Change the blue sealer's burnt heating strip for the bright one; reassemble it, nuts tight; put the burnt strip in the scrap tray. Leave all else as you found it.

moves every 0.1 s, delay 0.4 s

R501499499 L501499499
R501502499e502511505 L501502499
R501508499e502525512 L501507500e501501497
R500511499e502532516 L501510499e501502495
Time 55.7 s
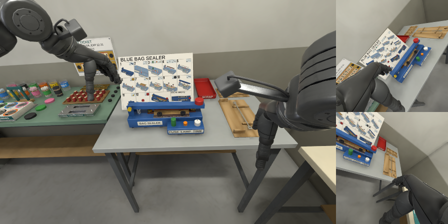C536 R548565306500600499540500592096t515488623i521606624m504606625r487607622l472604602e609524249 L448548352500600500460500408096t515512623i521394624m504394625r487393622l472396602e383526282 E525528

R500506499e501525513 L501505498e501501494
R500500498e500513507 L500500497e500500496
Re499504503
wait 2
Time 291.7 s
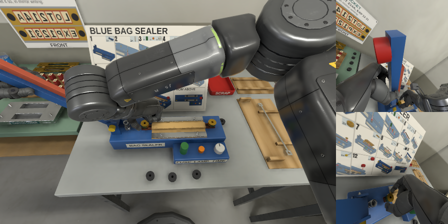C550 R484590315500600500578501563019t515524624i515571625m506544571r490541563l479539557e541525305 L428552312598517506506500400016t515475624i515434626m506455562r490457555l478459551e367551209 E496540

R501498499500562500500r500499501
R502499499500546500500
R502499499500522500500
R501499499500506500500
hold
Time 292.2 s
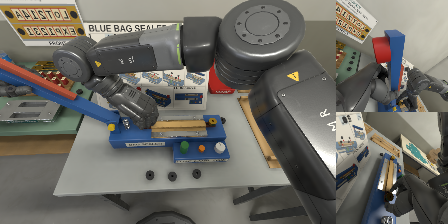C550 R485589314500600500595500467018t515523625i515570625m506543574r490541565l479539559e533526303 L428551311598517506506500400016t515475624i515434626m506455562r490457555l478459551e367551208 E496540

Rt500501500
Rt500506500i500495500
hold
Rt500505500i500495500
Rt500505500i500495500
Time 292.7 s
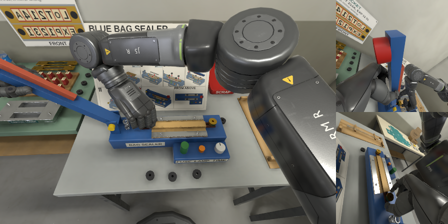C550 R484589314500600500580499440018t515524624i515570625m506543574r490540566l479539559e534529304 L428551311598517506506500400016t515475624i515434626m506455562r490457555l478459551e367551208 E496540

R501500499500484501500t500504500i500497500
R501500499501460501500t500501499i500497499
R501499498501443500500t501505498i501493498m500500499r500500499l500500499
R501498498500438499500t501509497i502489497m500500497r500500497l500500497e505493499
R501498499500437500500t500511497i502488497e514496503
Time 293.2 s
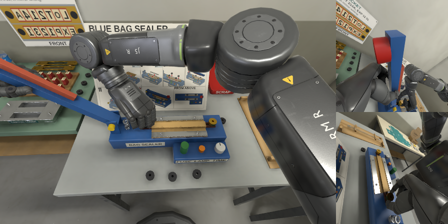C550 R485589314500600500581500441009t515530625i515565626m506543574r490540566l479539559e534529304 L428551311598517506506500400016t515475624i515434626m506455562r490457555l478459551e367551208 E496540

R501498500500438500500t500511497m500500497r500500497
R501499499500438500500i501489497m500500497r500500497l501501498
R501498499501438500500m500500497l501501498e533483500
R501498499500438500500t501512497m500500497r500500497l501501498
R501498499500437500500m500500497l500500498
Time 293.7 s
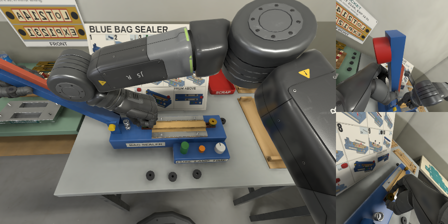C550 R485589314500600500587500549008t515530624i516564625m507543571r490540563l479539556e539525304 L428551311598517506506500400016t515475624i515434626m506455562r490457555l478459551e367551208 E496540

R501499499500438500500m500500497r500501497l500500498
R502499498500439501500
R502499499500441501500m500500497r500501498l500501498
R501499499500446501500
R501498500501453501500
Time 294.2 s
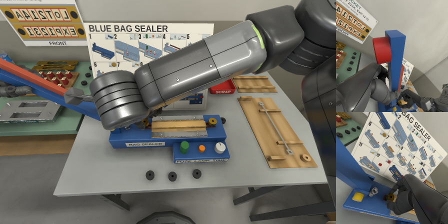C550 R484589314500600499505500600008t515530624i515564625m507543567r490540559l479540553e556520305 L428551311598517506506500400016t515475624i515434626m506455562r490457555l478459551e367551208 E496540

R501496500500472501500t501511497m500501499r499501499l500501499
R501495500
hold
Rm500501500r500502499
hold
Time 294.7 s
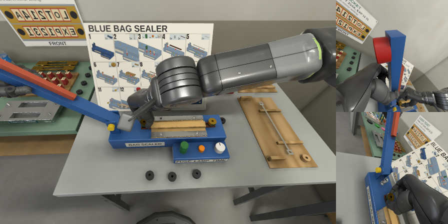C550 R484588314500600500420500560008t515531624i515564625m507544563r490541557l478541551e583529304 L428551311598517506506500400016t515475624i515434626m506455562r490457555l478459551e366551208 E496540

hold
hold
hold
R501499500
hold
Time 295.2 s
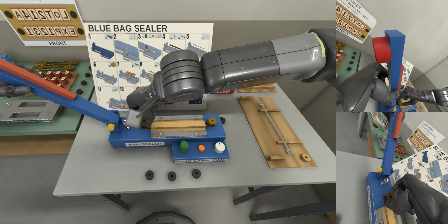C550 R484588314500600500420500560009t515531624i515564625m507545563r490543556l478542551e583529304 L428551311598517506506500400016t515475624i515434626m506455562r490457555l478459551e366551208 E496540

R501499500
hold
hold
R501498498
R499491493501501500500
R496485485501503500500
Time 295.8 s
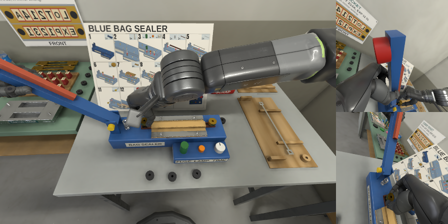C550 R484588314500600499420500560009t515531624i515564625m507545563r490543556l478542551e583529304 L428551311598517506506500400016t515475624i515434626m506455562r490457555l478459551e366551208 E496540

R491486471500507500500
R486492459500511500500
R483497452500512500500
R482502450500513500500e450480500
R485513455499513500500
R488525462500512500500
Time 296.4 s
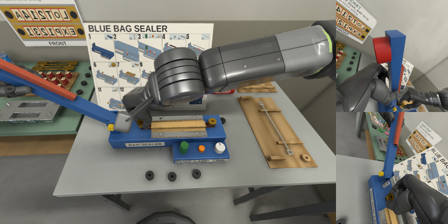C550 R482584308500600500423500564009t515531624i515564625m507545563r490543556l478542551e580525304 L428551311598517506506500400016t515475624i515434626m506455562r490457555l478459551e366551208 E496540

R493537476499510500500
R497543488499508500500
R500538497
R501529499
R501518499
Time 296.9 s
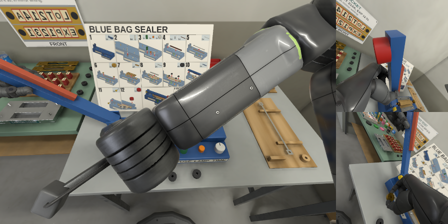C550 R474591284500600500440500580009t515531624i515564625m507545563r490543556l478542551e552521305 L428551312598517506506500400016t515475624i515434626m506455562r490457555l478459551e367551209 E496540

R501510499e495513502
R501504499e498510502
hold
hold
Rt501508498i501491498
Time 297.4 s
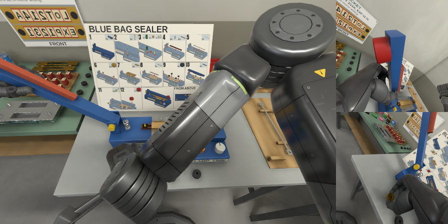C550 R473607282500600500445501583009t515531624i515564625m507545563r490543556l478542551e546530307 L428551311598517506506500400016t515475624i515434626m506455562r490457555l478459551e367551208 E496540

R501499500t500503499i500497499
Rt500499500i500501500
Rt500499500i500501500
Rt500498500i500502500
Rt500498500i500502500
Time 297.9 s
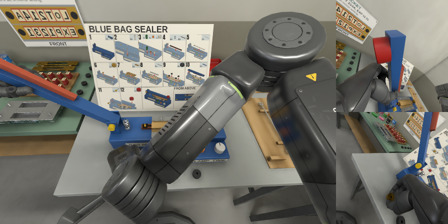C550 R473608282500600500445501583009t515531624i515564626m507545563r490543556l478542551e546531308 L428551311598517506506500400016t515475624i515434626m506455562r490457555l478459551e367551208 E496540

Rt500495500i500504500m500499502r500499501l500499501
Rm500499505r500499502
Rm500498507r500498506l500499504
Rt501499500m499499507r500499504l501497505
R501497499m499500506r500498507l501498506
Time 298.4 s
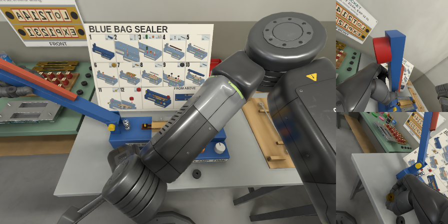C550 R473608283500600499445501583013t514528624i515567626m507545563r490543556l478542551e546531308 L428551311598517506506500400016t515475624i515434626m506455562r490457555l478459551e367551208 E496540

R501485499r500499505
R501471499501502500500r500499504l500501503
R502461499501513500500m500500501r500500502l500500502
R503460500500526500500m500500501e487483493
R506464502500540500500e477486490
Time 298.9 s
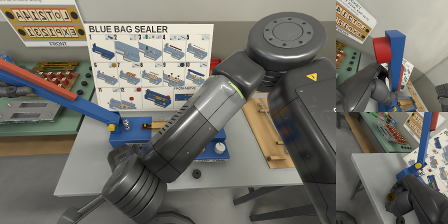C550 R473607283500600499445501583018t515524624i515571626m506543572r490540563l479539557e547530307 L428551311598517506506500400016t515475624i515434626m506455562r490457555l478459551e367551208 E496540

R511470505500551500500e472481486
R517477508500555500500e477469480
R523484511500557500500e484472481
R527489514500557500500e493483489
R529496514500557499500e498497498
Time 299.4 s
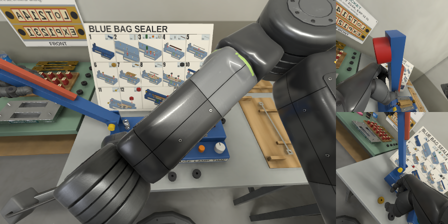C550 R475589284500600500484500599018t515524624i515571626m506543574r490540566l478539559e540520303 L428551312598517506506500400016t515475624i515434626m506455562r490457555l478459551e367551209 E496540

R529499515500557499500e503509506
R528500515500556500500
R529500515500556500500
R530499514500556500500e521503506
R529499513499556500500e523487497
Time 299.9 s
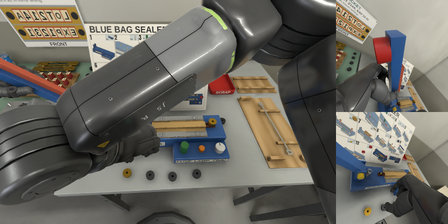C550 R487583290500600500576500565018t515524624i515571626m506543574r490540566l478539559e538513299 L428551312598517506506500400016t515475624i515434626m506455562r490457555l478459551e367551209 E496540

R528499513500555500500e526484495
R528498514500556500500e533493499
R528499514500555500500e542505504
R529499514500555500500e548510504
R529499514500556500500e551504497
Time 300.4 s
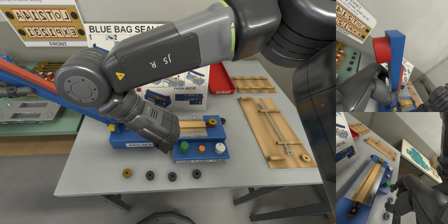C550 R500583297500600500598500480018t515524624i515571626m506543574r490540566l478539559e547513301 L428551311598517506506500400016t515475624i515434626m506455562r490457555l478459551e367551208 E496540

R528499513500555500500
R528499512500555500500
R528499512500555501500
R528499513500555501500
R527499513500555500500e557509472
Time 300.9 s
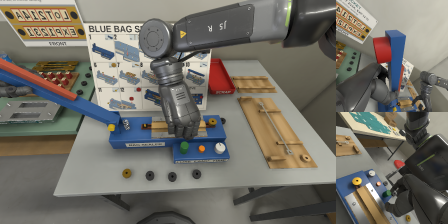C550 R515583306500600500525500403018t515524624i515571626m506543574r490540566l478539559e575513300 L428551311598517506506500400016t515475624i515434626m506455562r490457555l478459551e366551208 E496540

R526499512500555500500e557516469
R523500511500555500500e554520466
R520500509500556500500e547519464
R514501506500556500500e537512464
R509502504500552501500
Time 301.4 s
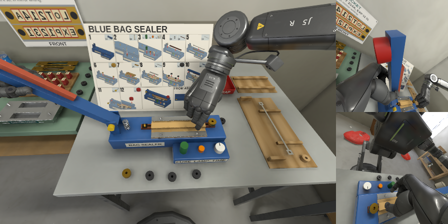C550 R528583313500600500439500421018t515524624i515571626m506543574r490540566l478539559e599515290 L428551311598517506506500400016t515475624i515434626m506455562r490457555l478459551e366551208 E496540

R504504501500533501500
R501506499500513500500e505502494
R500505500e502503500
hold
hold
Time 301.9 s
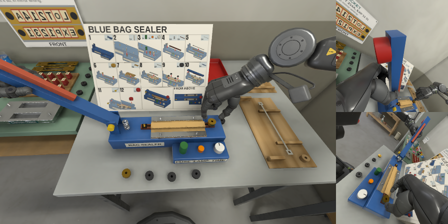C550 R536585318500600500401500514018t515524624i515571626m506543574r490540566l478539559e622521272 L428551311598517506506500400016t515475624i515434626m506455562r490457555l478459551e366551208 E496540

hold
hold
R501499499
hold
hold
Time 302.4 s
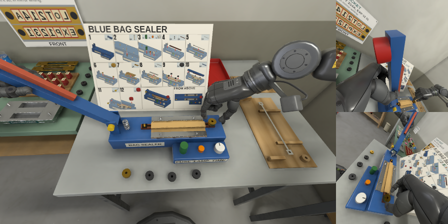C550 R536586318500600500402500519018t515524624i515571626m506543574r490540566l478539559e622522271 L428551311598517506506500400016t515475624i515434626m506455562r490457555l478459551e366551208 E496540

R501506498e503507501
R501512497e504514503
R501510498
R501503499
hold
hold
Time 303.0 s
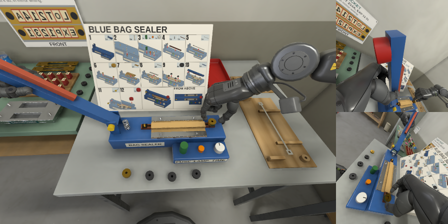C550 R537588318500600500402500518018t515524624i515571626m506543574r490540566l478539559e623523272 L428551311598517506506500400016t515475624i515434626m506455562r490457555l478459551e366551208 E496540

Rt500505500i500493500
hold
Ri500493499
R500499499501497500500t500504500i501493499
R501500499501480500500t500504500i500498499e498515511
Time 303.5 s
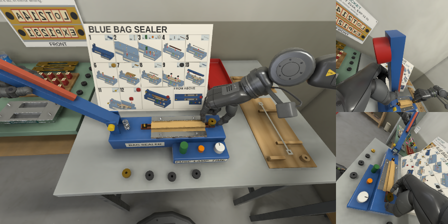C550 R537590317500600500402500518017t515525624i515569626m506543574r490540566l478539559e623526272 L428551311598517506506500400016t515475624i515434626m506455562r490457555l478459551e366551208 E496540

R502500500500462500500t500501499i500497499
R502500500499450500500t500505498i501493498m500500499r500500499l501501499
R500499499500443500500t500508498i502487497m500500497r500500497l501501497
R500499499500438500500t500509498i502486496
R501499499500437500500i502488497m500500497r500500497l501500497
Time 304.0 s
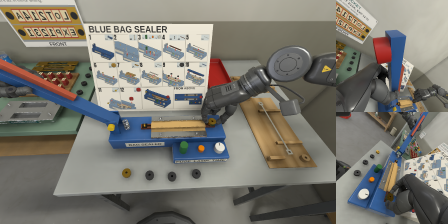C550 R537590317500600500400500491010t516529624i515565626m506543574r490540566l478539559e622530277 L428551311598517506506500400016t515475624i515434626m506455562r490457555l478459551e366551208 E496540

R502500499500437500500t500510497m500500497r500500497l500500498e455496534
R502500499501438500500m500500497l500500498
R501499499501438499500m500500497r500500497l500500498e458491522
R501499499501438499500m500500497l500501498e460485516
R501499499501437499500m500500497r500501497l500501498e460469507
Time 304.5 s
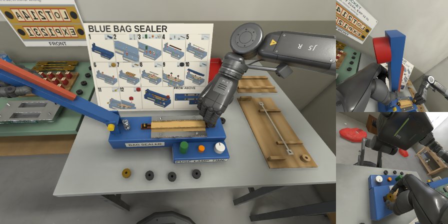C550 R536590317499600500460499408009t516529624i515563625m506544570r490540562l479539556e603532295 L428551311598517506506500400016t515475624i515434626m506455562r490457555l478459551e366551208 E496540

R501499499501438499500e463462500
R501499499501438499500m500500497r500501498l500501498e471464495
R501500500501438500500e482471492
R502499500500436500500e494477490
R502500499501437500500i502488496m500501499r499501499l500501499
